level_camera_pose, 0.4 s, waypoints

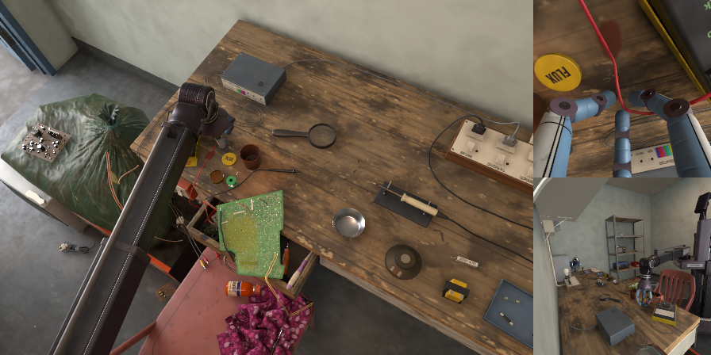R -229 1035 686, 7 98 20, -23 -18 96, 18, tips 0 -17 146, 15 9 147, -14 9 147. Camera 1059, -9 88 46, 100 10 0
R443759422507598520477482596018t500500500i500500500m500500500

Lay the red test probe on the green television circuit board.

R439760414504599512478489597018
